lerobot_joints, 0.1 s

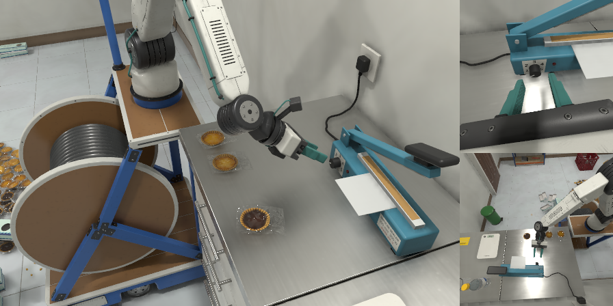R joints 79 29 110 81 50 -143, 522 -618 79, 81 -18 -56, -7 -98 21, 41. Camera 105 -1235 686, 24 73 -64, 95 -32 -2
{"j1.pos": 79.0, "j2.pos": 29.4, "j3.pos": 110.0, "j4.pos": 81.2, "j5.pos": 50.2, "j6.pos": -143.4, "grip.pos": 37}

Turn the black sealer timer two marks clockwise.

{"j1.pos": 77.1, "j2.pos": 31.8, "j3.pos": 109.5, "j4.pos": 84.7, "j5.pos": 48.4, "j6.pos": -145.8, "grip.pos": 37}
